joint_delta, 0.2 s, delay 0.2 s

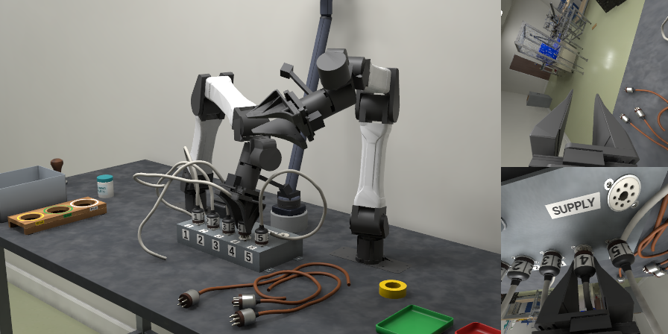R joints 67 27 80 67 113 69, 243 62 81, 40 -5 -92, 7 100 -3, 31. L joints -18 -12 88 49 42 85, 407 248 387, 75 -54 -39, -51 -10 -85, 39. Camera 1539 1267 692, -71 -65 -25, -67 74 -2

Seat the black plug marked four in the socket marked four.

R500500511487500496490
